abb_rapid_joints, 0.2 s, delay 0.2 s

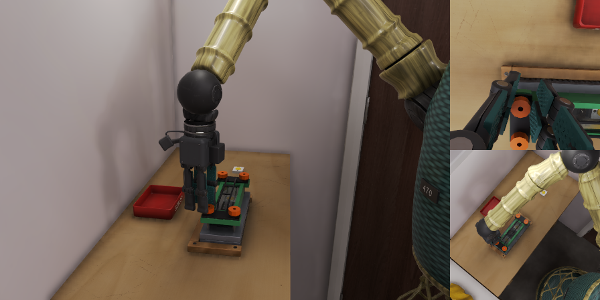R joints 141 20 32 117 -49 -47 81, 641 -90 983, 1 1 -100, -44 -90 -1, 24. Torso joints 609. Camera 631 663 1364, -5 -94 -34, -100 5 1
MoveAbsJ [141.0,19.6,32.4,116.7,-49.4,-46.7,81.2], vmax, fine, tool0;
g_MoveTo 24.4;
Set_torso [608.6];

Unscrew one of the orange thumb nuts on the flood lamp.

MoveAbsJ [140.4,20.3,33.6,116.8,-51.2,-47.2,75.6], vmax, fine, tool0;
g_MoveTo 15.9;
